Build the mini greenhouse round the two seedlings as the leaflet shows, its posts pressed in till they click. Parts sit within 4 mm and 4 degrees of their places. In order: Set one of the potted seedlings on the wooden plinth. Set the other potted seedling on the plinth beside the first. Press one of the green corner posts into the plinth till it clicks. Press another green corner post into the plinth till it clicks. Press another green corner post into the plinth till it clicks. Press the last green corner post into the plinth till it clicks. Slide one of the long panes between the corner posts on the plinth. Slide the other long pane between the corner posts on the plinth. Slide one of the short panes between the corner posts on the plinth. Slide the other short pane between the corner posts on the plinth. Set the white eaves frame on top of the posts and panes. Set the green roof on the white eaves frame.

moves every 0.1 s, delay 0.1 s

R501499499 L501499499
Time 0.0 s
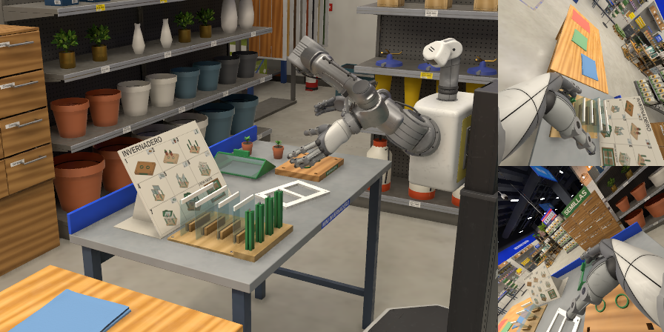C519 R581657878438521424422499563104t509490633i525612635m507613635r489613631e687715898 L538639706424536554538457582104t509510633i525388635m506387635r489387631e549585768

hold
Rr500489501
Rr499455493
Ri501500500r499437468
Rr500449443
Rr500478451
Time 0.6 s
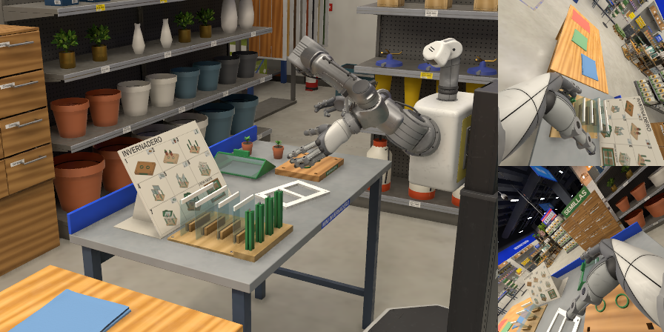C519 R581657878438521424422499563104t509490633i525612635m507613635r488554610e687715898 L538639706424536554538457582104t509510633i525388635m506387635r489387631e549585768

hold
Rr501500493
Rr501500498
B496504495
B487514485
